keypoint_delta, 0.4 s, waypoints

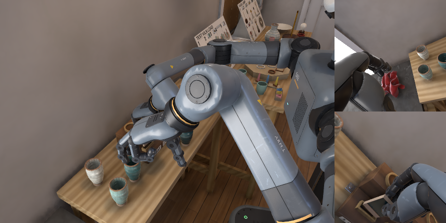R -91 603 702, 8 98 15, -88 0 48, 3, tips 17 37 123, 24 57 124, 6 55 125, -13 42 57. L -37 400 375, 0 100 0, 98 0 -20, 96, tips 17 13 122, 29 -106 123, 6 -107 125, -13 -40 67. Camera 723, -1 60 80, 100 2 0

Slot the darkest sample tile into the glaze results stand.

R501507496495498511501498504t502515495i499493497m500491496r500501500 L500500500t500500500r500500500
